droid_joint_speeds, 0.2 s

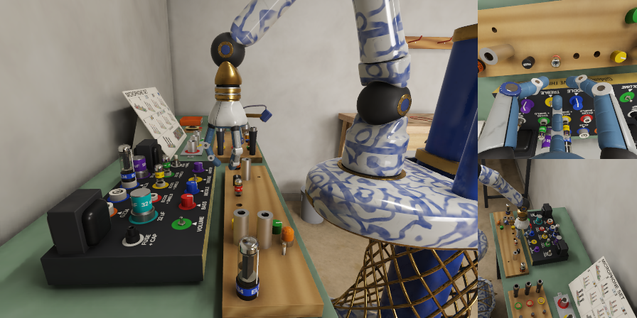R joints -23 16 -25 121 10 44 -63, 433 8 120, 0 0 -100, 58 82 0, 33, tips 0 -24 146, 21 12 146, -21 12 147. Torso joints 555. Base. Camera 435 577 318, -5 -95 -32, -100 5 1

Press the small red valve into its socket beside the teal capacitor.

[0.04, -0.02, 0.05, 0.43, 0.06, -0.41, -0.08, 0.77, 0.000, 0.000, 0.000, 0.000, 0.000, 0.000, 0.000, 0.000, 0.000, 0.000, 0.000, 0.000, 0.00]
